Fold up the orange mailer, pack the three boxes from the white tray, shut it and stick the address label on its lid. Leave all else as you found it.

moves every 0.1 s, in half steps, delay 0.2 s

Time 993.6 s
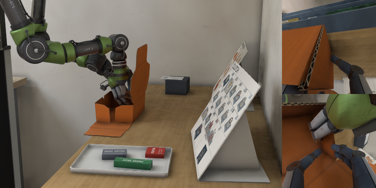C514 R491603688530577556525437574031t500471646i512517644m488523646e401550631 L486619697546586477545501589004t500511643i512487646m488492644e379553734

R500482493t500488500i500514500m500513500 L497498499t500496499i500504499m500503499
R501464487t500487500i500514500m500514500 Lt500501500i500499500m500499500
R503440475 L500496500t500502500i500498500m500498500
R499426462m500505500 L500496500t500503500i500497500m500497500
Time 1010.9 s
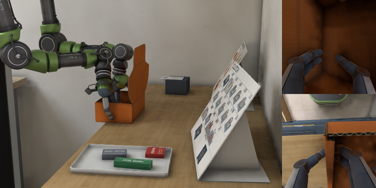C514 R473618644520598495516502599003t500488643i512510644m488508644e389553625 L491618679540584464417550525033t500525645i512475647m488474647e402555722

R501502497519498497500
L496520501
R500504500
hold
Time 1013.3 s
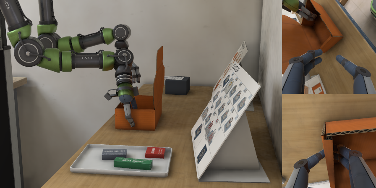C514 R495618619520598502515495599004t500489643i512510645m488510644e402550621 L494595692533574442464567565035t500527645i512475647m488474647e397555724

L516502521522538486500
L519502521522538486500
R497502499500498500500 L520502520522538486500
L520502520522538486500
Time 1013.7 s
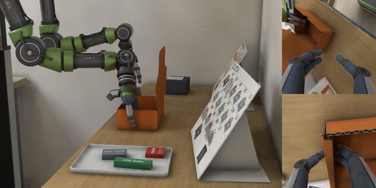C514 R496618618521598502515495599004t500489643i512510645m488510644e403550621 L496596695527578444482561577035t500527645i512475647m488474647e399555724

L521502522523538488500
L522502524523536488500
L524500525525536486500
R497502499 L525500524525536486500
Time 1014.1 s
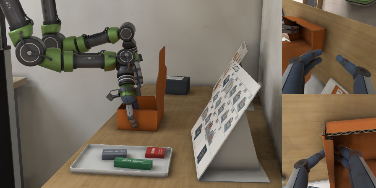C514 R496618618521598502514495599004t500489643i512510645m488510644e402550621 L500597700521584450507550586035t500527645i512475647m488474647e403555723

Rt500518491i500487495m500489497 L524500522524536489500
L517500515516526492500
hold
L501500502503504498500
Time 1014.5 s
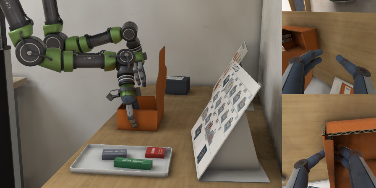C514 R496618618521598502514495599004t500490643i512510645m488510644e402550621 L504597704517588456526539589035t500527645i512475647m488474647e405555723

hold
hold
hold
R497500499t500514493i500489496m500491497 L497498499
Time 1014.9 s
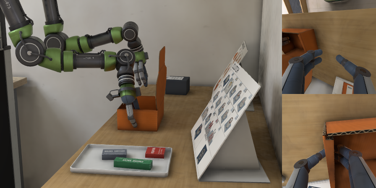C514 R496618618521598502514495599004t500490643i512511645m488511645e402550621 L505597704517589458530536588035t500527645i512475647m488474647e406555723

R497498499t500512495i500491497m500493498
R497492499t500511495i500492497m500494498
R496484501t500510496i500493498m500495499 L494498499
R491462501t500509496i500494498m500496499 L494498499500498500500
R486438500t500508496 L493498500
R478412500i500495498m500497499
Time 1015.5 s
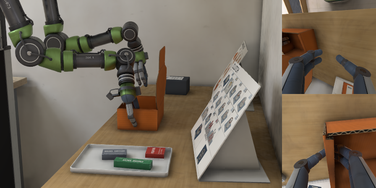C514 R496616618520598502514495599005t500489643i512511646m488511645e402551621 L505597704517589458530536589035t500527645i512475647m488474647e405555723

R478400495502504499500t500507497 L494496502
R485420484507520496500
R495450470513540491500i500494498m500495498 L496498501500498500500
R504478462520554487500m500493498 L494500499
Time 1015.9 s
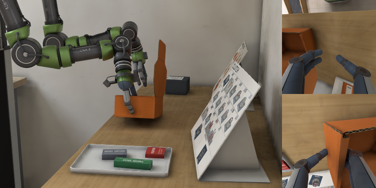C514 R493601617522598502517494598005t500490643i512512646m488513646e398552620 L504597704517589458529536589035t500527645i512475647m488474647e405555723

R509492456523562485500m500492497
R511500450525562484500 L494498499
R511504447526562485500
R512506445526562485500t500505499 L493498500500498500500
